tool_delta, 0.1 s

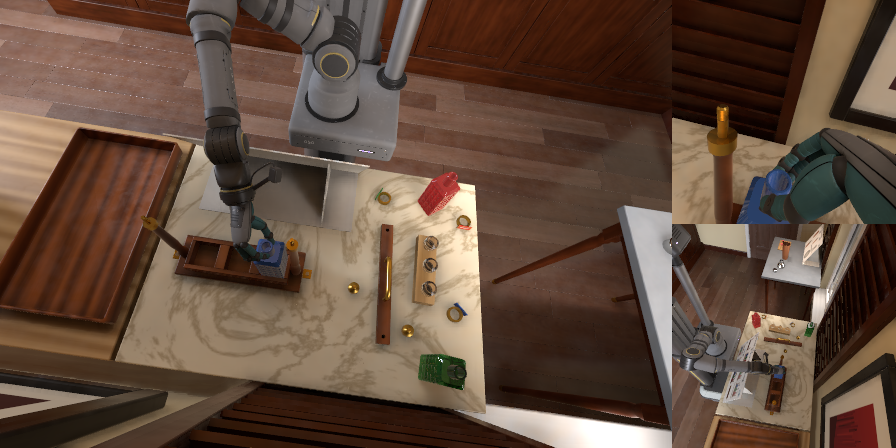R -93 629 205, 49 85 -19, -37 0 -93, 18, tips 13 22 105, 17 52 105, 3 53 106. Base. Camera 802, 7 92 39, 100 -8 0

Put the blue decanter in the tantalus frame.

R498500503500500500485t502521493i499487495m501492497
